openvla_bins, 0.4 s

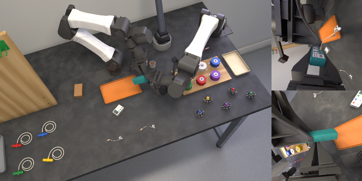R 41 -66 1112, 40 70 59, -91 23 35, 4. L 53 -53 1091, -86 7 51, 39 73 56, 29. Camera 1863, -6 -50 -87

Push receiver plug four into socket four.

128 127 128 116 129 132 0 128 127 128 127 128 130 65
